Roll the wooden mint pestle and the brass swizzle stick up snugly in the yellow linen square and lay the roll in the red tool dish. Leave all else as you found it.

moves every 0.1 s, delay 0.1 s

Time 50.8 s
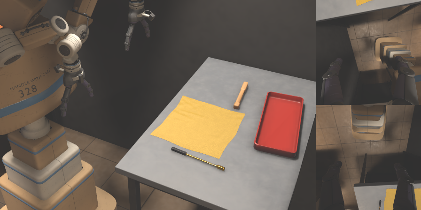C536 R421713550500600500556500583126t500426646i500574647e381635512 L474687626500600500444500417126t500575646i500426647e436621666

R498499500 L498499500
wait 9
R499496499 L499496499
R499490500e505499499 L498490500e501492498
R498483500e508495498 L498482500e501484500
R498478500e507490499 L498476500e501479499
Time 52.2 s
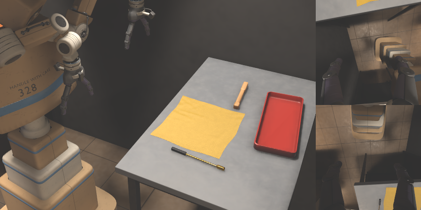C536 R421709550500600500556500583126t500426646i500574647e383633511 L474683626500600500444500417126t500575646i500426647e435617665

R498473500e504485502 L498472500e499477496
R498474500e501481503 L498474499e500478496
R498478499e500480502 L498477499e501479498
R498480500e500481502 L499479500e502480499
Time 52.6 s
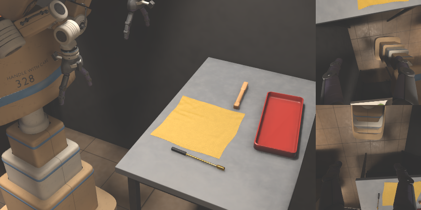C536 R421698550500600500556500583126t500426646i500574647e383626511 L474672626500600500444500417126t500575646i500426647e435607665

R499478500e500480502 L499478500e502479499
R499477500e499479502 L498478500e502479499
R498478499e499479501 L498478499e502480499
R498481499e501481500 L499481499e503481500
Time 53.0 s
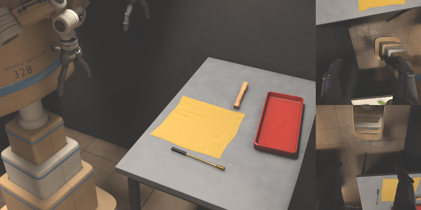C536 R421689550500600500556500583126t500426646i500574647e383616512 L474663626500600500444500417126t500575646i500426647e435598664

R498488500e503487499 L499487499e505485502
hold
hold
R498499499
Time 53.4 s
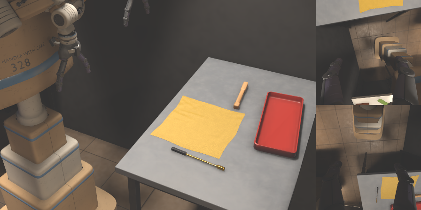C536 R421686550500600500556500583126t500426646i500574647e384613511 L475661626500600500444500417126t500575646i500426647e436594665

hold
hold
hold
L498498501499498500500
L498497503498495499500
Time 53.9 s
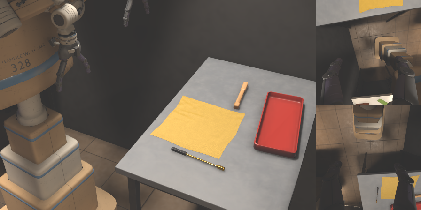C536 R421686550500600500556500583126t500426646i500574647e384613511 L475660626500600500444500417126t500575646i500426647e436594666

L499496505497491499500
L499494507495487500500e495503511
L499494509494484500500e493504515
L498493511492480500500e493507520
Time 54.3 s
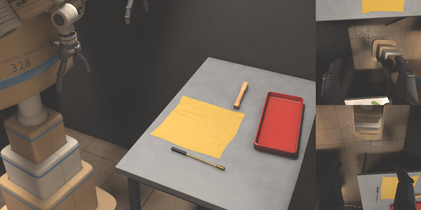C536 R421686550500600500556500583126t500426646i500574647e384613511 L475659628501600494458494409126t500575646i500426647e434596672

L498493513490476501500e493510524
L498494513489474503500e492513525
L497495512488471505500e492516527
L497497511486469507500e492520529
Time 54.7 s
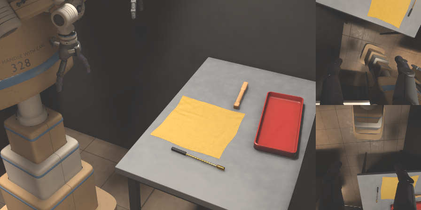C536 R421686550500600500556500583126t500426646i500574647e384613511 L475657634503597476501476403126t500575646i500426647e430602683

L497498510484468509500e493524531
L496499508483468512500e495528530
L495500504482468515500e498533529
L495501499482469518500e501536525
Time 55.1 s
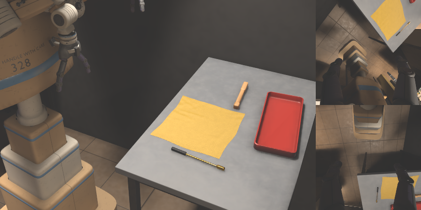C536 R421686550500600500556500583126t500426646i500574647e384613511 L474657637503589455545459421126t500575646i500426647e427615697

L495501495482471522500e505537521
L494500490481473526500e509539517
L494499484482476528500e512540513
L492497479485480530500e519539506
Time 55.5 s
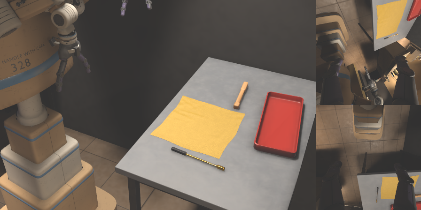C536 R421686550500600500556500583126t500426646i500574647e384613511 L472657634498573432585466461126t500575646i500426647e431633706

L490495474487483532500e524538500
L490494467489487535500e529535494
L493498461492494533500e537530485
L499508455495502525500
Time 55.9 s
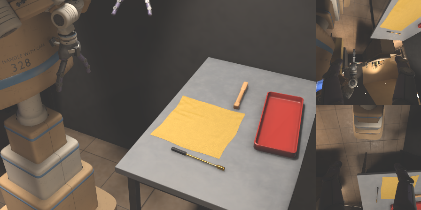C536 R421686550500600500556500583126t500426646i500574647e384613511 L469655621482555419598508484126t500575646i500426647e444648703

L503518451498508515500e544521469
L503525450501511508500e540510466
R498499500 L501528451503512502500e536503463
L498530454505512499500e532498461
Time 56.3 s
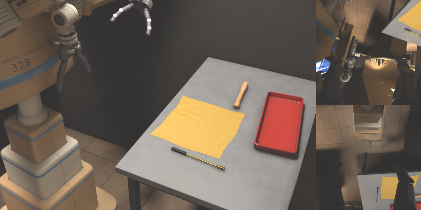C536 R421686550500600500556500583126t500426646i500574647e384613511 L470664600461549422592529472126t500575646i500426647e461653687

L495533456508512497500e529492458
L495533461510511494500e524486459
L495533468511510491500e518483461
L497533475513509489500e514480461
